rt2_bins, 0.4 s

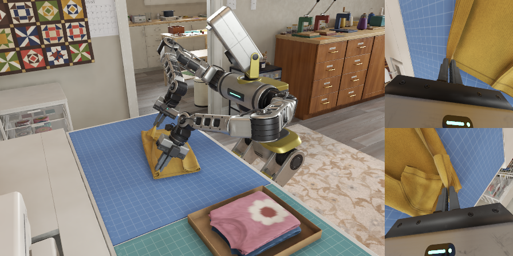R 410 -193 845, 41 -36 -84, 71 -46 54, 5. L 528 98 802, 55 -15 -82, -80 21 -57, 5. Base. Camera 865 993 1395, -43 -80 -42, -87 49 -3

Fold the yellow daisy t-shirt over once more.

0 113 133 113 126 115 109 240 123 129 123 125 115 128 239 128 128 128
